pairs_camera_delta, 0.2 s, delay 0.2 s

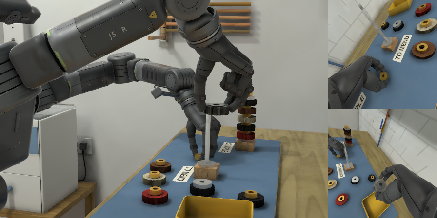R 94 -10 777, -12 90 42, 92 -6 39, 42, tips 16 18 124, 24 75 126, 7 75 125, -10 43 56, -22 42 51. L 99 125 1199, -1 98 18, -62 -14 77, 21, tips 14 -28 124, 23 -65 125, 6 -64 125, -10 -43 56, -22 -42 51. Camera 1233, 1 -98 -18

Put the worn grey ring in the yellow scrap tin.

R: position x=-3 y=+78 z=-41 rotation rx=-0.1 ry=-0.1 rz=+0.1 grip=-15 thumb thumb_x=+1 thumb_y=+14 thumb_z=-2 index index_x=-1 index_y=-8 index_z=-1 middle middle_x=+0 middle_y=-6 middle_z=-1 ring ring_x=+0 ring_y=+0 ring_z=+0 little little_x=+0 little_y=+0 little_z=+0 | L: position x=+0 y=+1 z=+0 rotation rx=+0.1 ry=+0.0 rz=+0.1 grip=-15 thumb thumb_x=+2 thumb_y=-15 thumb_z=-4 index index_x=-1 index_y=+11 index_z=-4 middle middle_x=+0 middle_y=+5 middle_z=-2 ring ring_x=+0 ring_y=+0 ring_z=+0 little little_x=+1 little_y=+1 little_z=+0
